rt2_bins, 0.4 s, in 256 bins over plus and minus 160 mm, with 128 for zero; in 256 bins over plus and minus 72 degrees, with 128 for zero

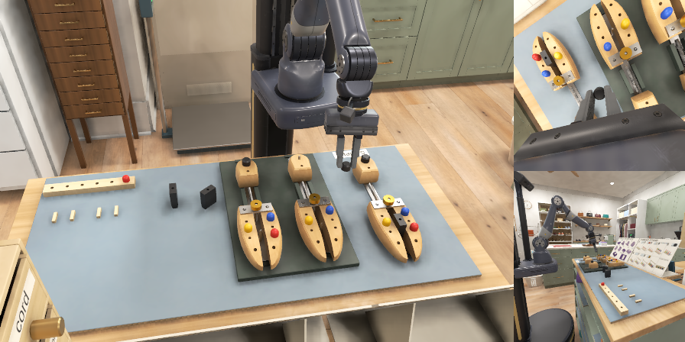R 540 -94 133, 26 -9 -96, -35 -94 -1, 21. Base. Camera 1218 -551 766, -72 25 -64, 32 95 1

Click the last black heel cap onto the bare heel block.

0 53 90 119 128 128 122 228 128 128 128
